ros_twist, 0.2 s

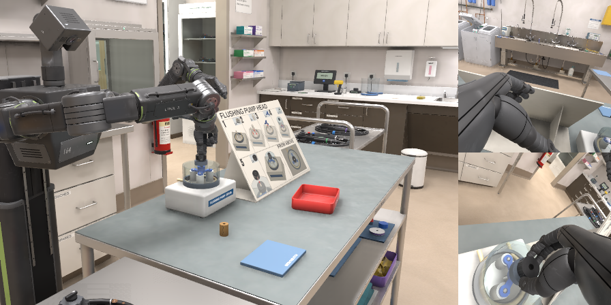R 525 2 1056, 1 -1 -100, -26 96 -2, 25, tips 13 20 104, 20 59 106, 5 58 106, -9 34 55, -18 33 50. L 456 301 1199, 26 -75 -61, -96 -23 -14, 81, tips 13 10 103, 18 -89 104, 3 -89 105, -11 -90 102, -24 -88 86. Base. Camera 898 -1101 1345, -25 94 -24, 97 26 1

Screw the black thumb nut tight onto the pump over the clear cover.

right_twist: {linear: {x: 0.002, y: -0.001, z: -0.001}, angular: {x: 0.00, y: 0.00, z: 0.09}}
right_gripper: {position: 0.011}
right_thumb: {thumb_x: 0.005, thumb_y: 0.017, thumb_z: -0.009}
right_index: {index_x: -0.004, index_y: 0.013, index_z: -0.008}
right_middle: {middle_x: 0.000, middle_y: 0.005, middle_z: -0.008}
right_ring: {ring_x: 0.000, ring_y: 0.000, ring_z: -0.007}
right_little: {little_x: -0.001, little_y: 0.000, little_z: -0.011}
left_twist: {linear: {x: 0.001, y: 0.003, z: -0.001}, angular: {x: 0.00, y: 0.00, z: 0.00}}
left_gripper: {position: 0.081}
left_thumb: {thumb_x: 0.000, thumb_y: 0.000, thumb_z: 0.000}
left_index: {index_x: 0.000, index_y: 0.000, index_z: 0.000}
left_middle: {middle_x: 0.000, middle_y: 0.000, middle_z: 0.000}
left_ring: {ring_x: 0.000, ring_y: 0.000, ring_z: 0.000}
left_little: {little_x: 0.000, little_y: 0.000, little_z: 0.000}
cmd_vel: {linear: {x: 0.000, y: 0.000}, angular: {z: 0.00}}
